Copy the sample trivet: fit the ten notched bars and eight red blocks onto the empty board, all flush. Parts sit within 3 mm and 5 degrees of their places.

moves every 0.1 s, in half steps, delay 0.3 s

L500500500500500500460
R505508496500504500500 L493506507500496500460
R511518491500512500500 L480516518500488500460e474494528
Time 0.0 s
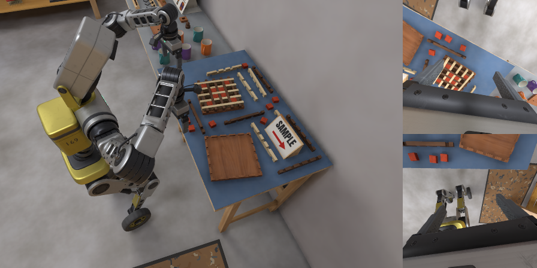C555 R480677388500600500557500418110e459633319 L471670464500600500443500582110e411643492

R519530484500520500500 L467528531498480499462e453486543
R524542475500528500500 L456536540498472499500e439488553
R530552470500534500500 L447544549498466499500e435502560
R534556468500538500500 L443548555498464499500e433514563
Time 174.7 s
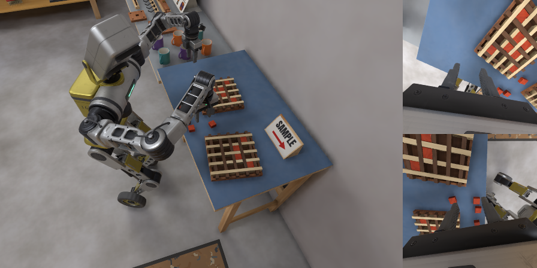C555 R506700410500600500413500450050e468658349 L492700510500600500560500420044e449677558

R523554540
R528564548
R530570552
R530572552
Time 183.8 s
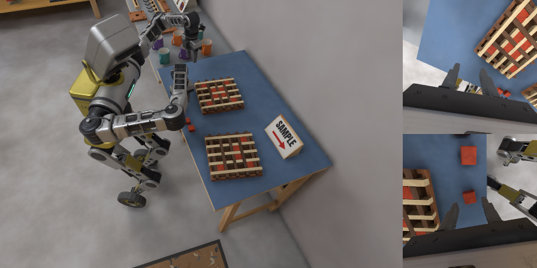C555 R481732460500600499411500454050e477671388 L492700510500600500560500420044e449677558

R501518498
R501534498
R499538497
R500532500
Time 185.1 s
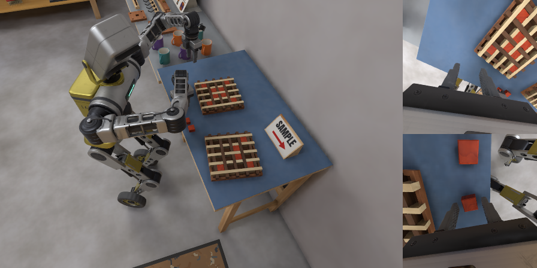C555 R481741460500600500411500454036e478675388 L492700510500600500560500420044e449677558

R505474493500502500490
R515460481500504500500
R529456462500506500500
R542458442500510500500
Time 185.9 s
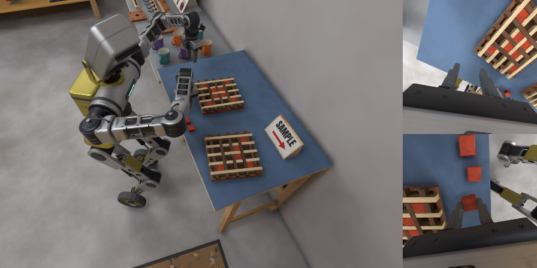C555 R489730448500600500408500461030e478670377 L492700510500600500560500420044e449677558

R562494416500516500500
R562494416500516500500
R562496416498514499500
R560498420498514499500
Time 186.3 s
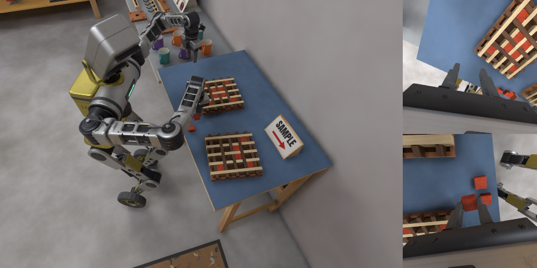C555 R501727432500600500405500469030e477669366 L492700510500600500560500420044e449677558

R558500423500514500500
R551502429500512500500
R543506440500510500500
R532512457498508499500
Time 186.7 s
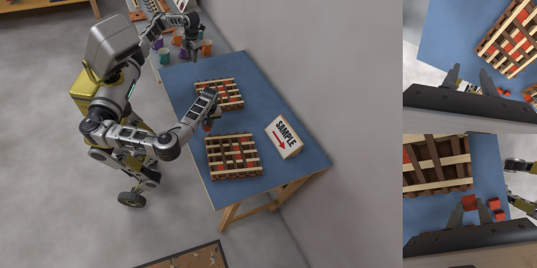C555 R515727413500600500402500481030e473670354 L492700510500600500560500420044e449677558

R522518471498506499500
R513516485
R505508493500502500500
hold
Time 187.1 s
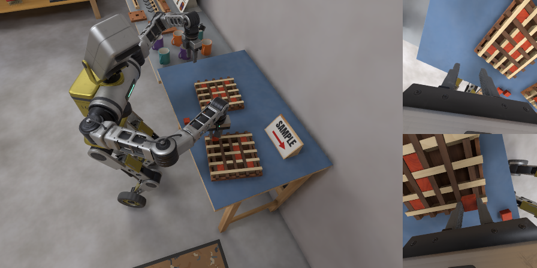C555 R522728403500600500401500487030e473672351 L492700510500600500560500420044e449677558

hold
hold
R500502500
R501506498
R501508498
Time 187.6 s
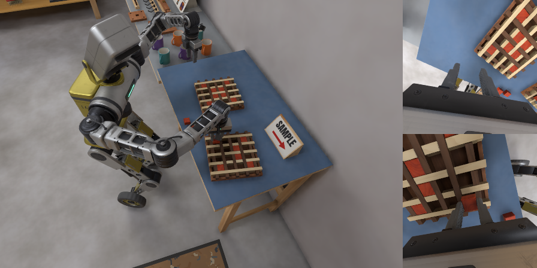C555 R523730402500600500401500488030e472673350 L492700510500600500560500420044e449677558

R501510498
R500510500
R500512500
R500512500e502496504
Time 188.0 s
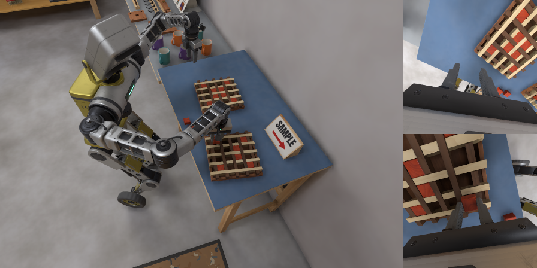C555 R523731402500600500401500488030e473673350 L492700510500600500560500420044e449677558

R500512500e502496504
R500510500e500502500
R500508500
R500506500
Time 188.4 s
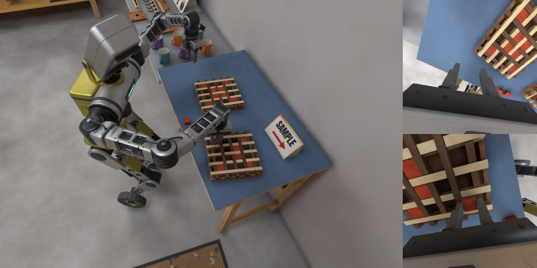C555 R523734402500600500401500488030e473674351 L492700510500600500560500420044e449677558

hold
R500502500
hold
hold
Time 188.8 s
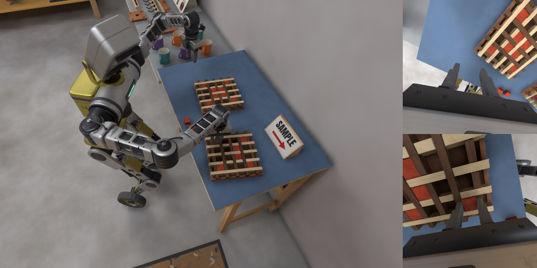C555 R523735402500600500401500488030e473674351 L492700510500600500560500420044e449677558

R500500500500500500520
hold
hold
hold
R499498502
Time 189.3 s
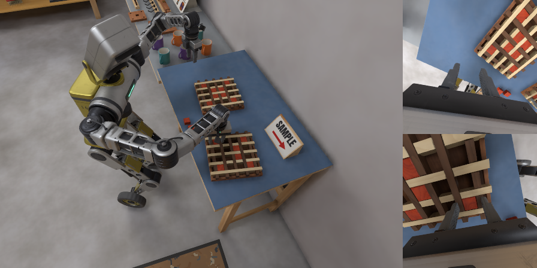C555 R523736402500600500401500488050e473674351 L492700510500600500560500420044e449677558

R494486505
R484472513500498500500
R466470525500496500500
R448474540500492500500
R436482551499490502500
R429488558500490500500
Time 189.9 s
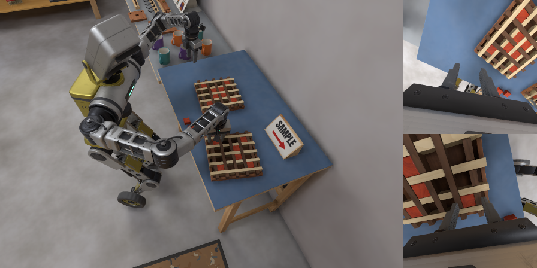C555 R522733403500600500401500487050e472673350 L492700510500600500560500420044e449677558

R426494558502490501500
R428498555502490501500
R440506549499492502500
R451512539499494502500
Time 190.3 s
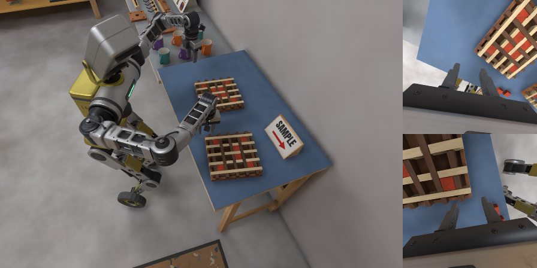C555 R509729413501600500402501481050e472670351 L492700510500600500560500420044e449677558

R465518527502496501500
R479520517
R490516508500498500500
hold
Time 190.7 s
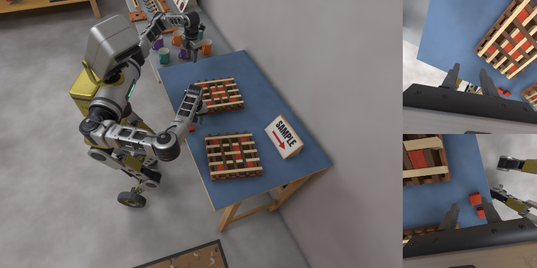C555 R496729424500600500403500475050e474669355 L492700510500600500560500420044e449677558

R500500500
hold
hold
hold
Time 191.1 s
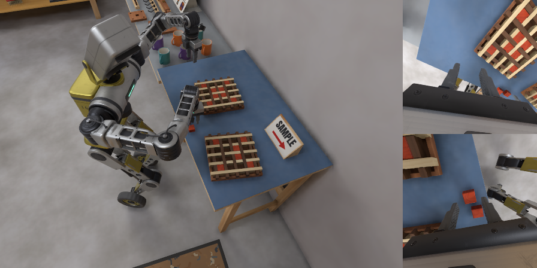C555 R493732426500600500403500474050e474671356 L492700510500600500560500420044e449677558

R501518498
R501536498500502500500
R501542498
R502534501
R500520500
hold
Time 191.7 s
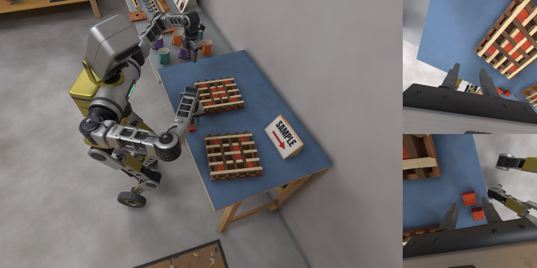C555 R493736426500600500403500474050e475673356 L492700510500600500560500420044e449677558

hold
hold
R500500500500500500460
R500500500500500500460
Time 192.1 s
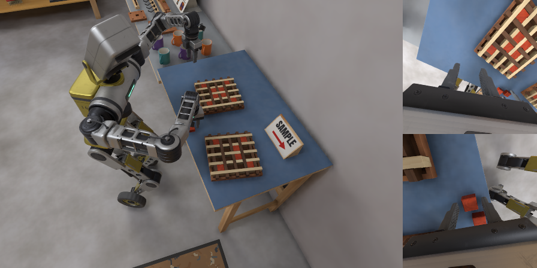C555 R493741426500600500403500475050e475675357 L492700510500600500560500420044e449677558

R500500500500500500464
hold
R503490499
R505474496
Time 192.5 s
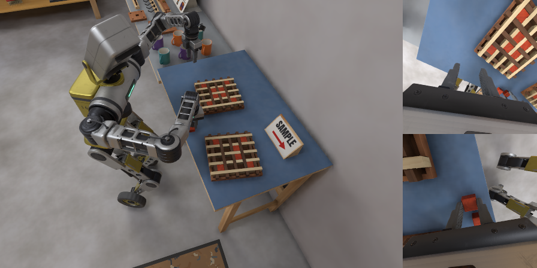C555 R493741426500600500403500475030e475675357 L492700510500600500560500420044e449677558

R516460487500502500500
R532452474
R550452462502504501500
R564458452500506500500
R573466443500508500500
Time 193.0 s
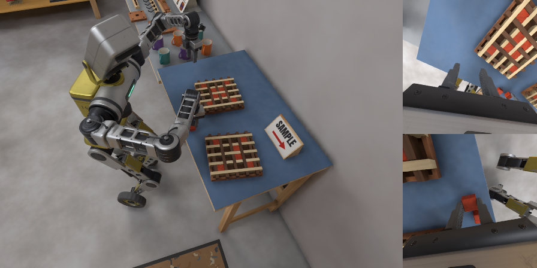C555 R496735424500600500403500475030e474672355 L492700510500600500560500420044e449677558

R576474438500508500500
R578480439500506500500
R578486439498506499500
R577492441498508499500
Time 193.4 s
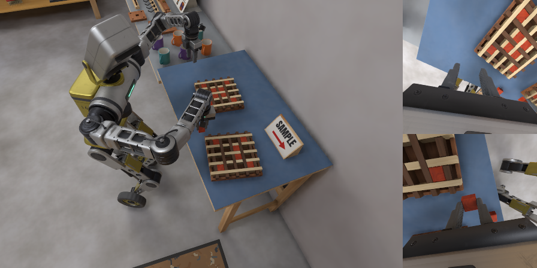C555 R508727415500600500402500479030e472670351 L492700510500600500560500420044e449677558

R573500443498508499500
R563510451
R552520460498504499500
R535528473
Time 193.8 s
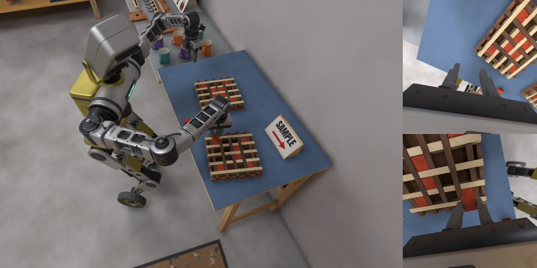C555 R524724401499600500401499484030e472670351 L492700510500600500560500420044e449677558

R519530486501502498500
R509524494
hold
hold
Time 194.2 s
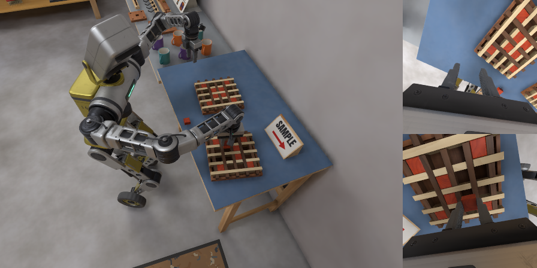C555 R535727393499600500401499488030e474673355 L492700510500600500560500420044e449677558

hold
hold
R498502499
R499506497498500499500
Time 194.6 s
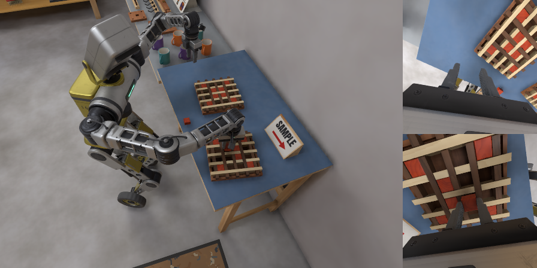C555 R536730392500600501401500488030e474675355 L492700510500600500560500420044e449677558

R499508497
R500510500
R500510500
R500512500
R500510500
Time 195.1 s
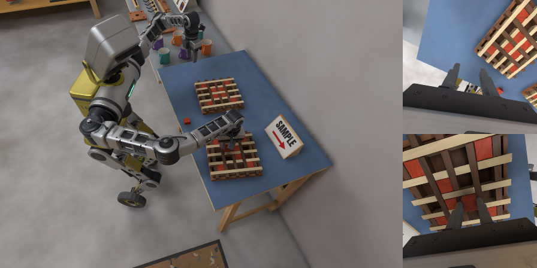C555 R536731392500600500401500488030e474675354 L492700510500600500560500420044e449677558

R500512500
R500510500
R500508500
R500506500
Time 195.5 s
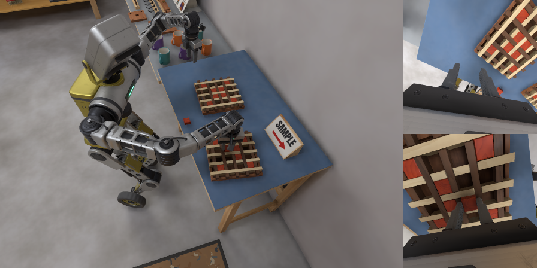C555 R536734392500600500401500488030e474676354 L492700510500600500560500420044e449677558

hold
hold
R500500500
hold
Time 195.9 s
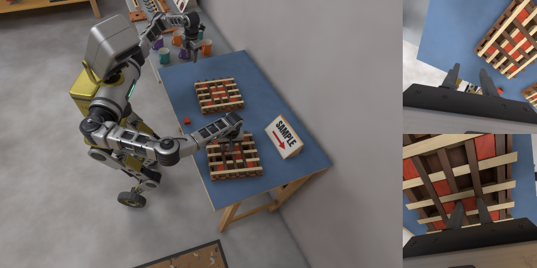C555 R536735392501600500401500488030e474677354 L492700510500600500560500420044e449677558

R500500500500500500520
hold
hold
hold
R499496502
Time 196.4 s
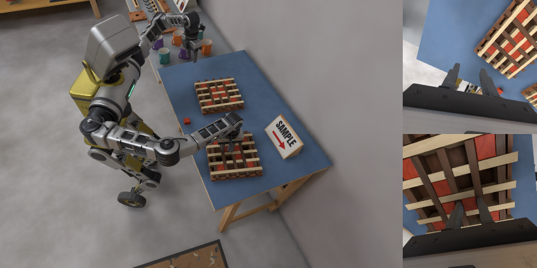C555 R536736392501600500401500488047e474677354 L492700510500600500560500420044e449677558

R490486510
R478474521500498500500e498476496
R460472538500496500500
R443476551500496500500
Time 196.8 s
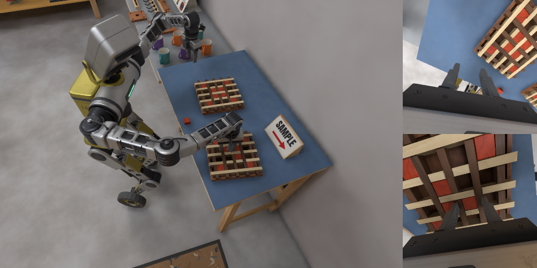C555 R536735392500600500401500488050e474677354 L492700510500600500560500420044e449677558

R431484562500496500500
R425488570501494503500
R423492573501494503500
R420494574500494500500
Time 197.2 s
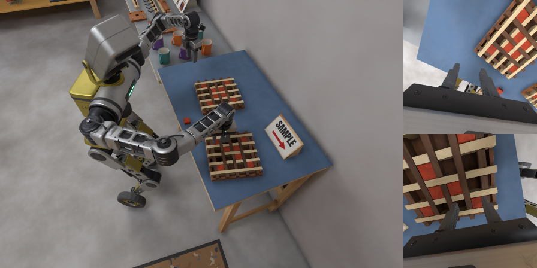C555 R526730401501600500401501485050e473672352 L492700510500600500560500420044e449677558

R421498572500494500500
R421498572502494501500
R424500572501494503500
R428504567501494503500
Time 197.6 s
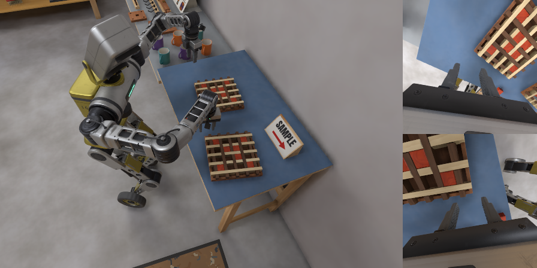C555 R510728416501600500402501481050e473670353 L492700510500600500560500420044e449677558

R438508559500494500500
R450512548
R465516534502498501500
R476520520502498501500
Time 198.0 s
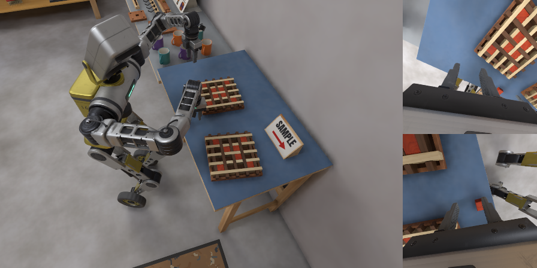C555 R494729431500600500403500477050e475669361 L492700510500600500560500420044e449677558

R489514509
hold
hold
R500500500
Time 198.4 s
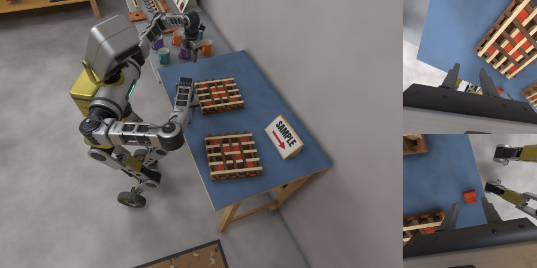C555 R487732437500600500403500475050e477670366 L492700510500600500560500420044e449677558

hold
R500504500
R501520498
R501536498
R501540498499502502500
R501532498
R500518500
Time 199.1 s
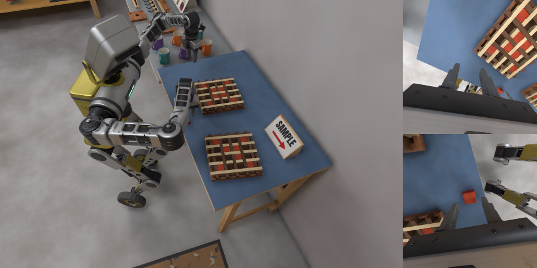C555 R487734438500600500403500475050e477671366 L492700510500600500560500420044e449677558

hold
hold
R500500500500500500460
R500500500500500500460
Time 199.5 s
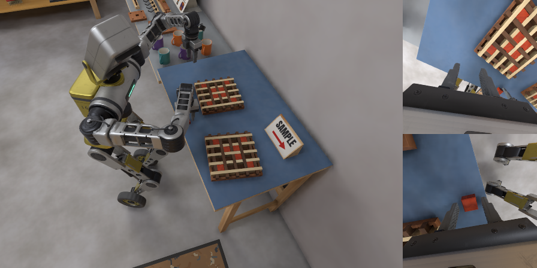C555 R487741437499600500403499476050e477675367 L492700510500600500560500420044e449677558

R500500500500500500461
hold
hold
R504488498
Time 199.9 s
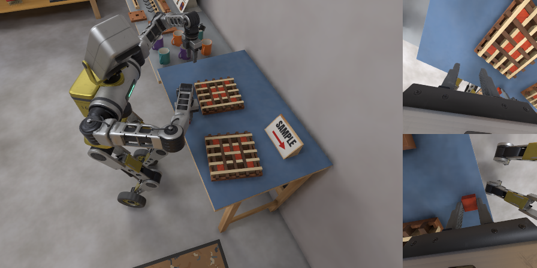C555 R487741437499600500403499476030e477675367 L492700510500600500560500420044e449677558

R507470493
R520458478
R537454457500502500500
R553460440500504500500
R563468429500504500500
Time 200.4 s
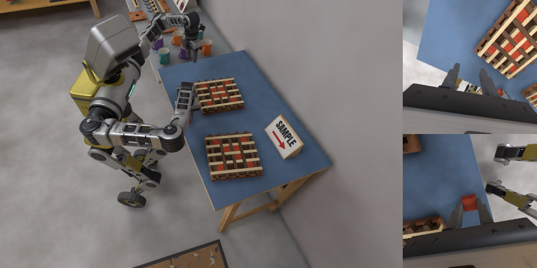C555 R488737436499600500403499476030e477673366 L492700510500600500560500420044e449677558

R569478424500506500500
R571486420
R573492419498504499500e484494463
R573494419498506499500
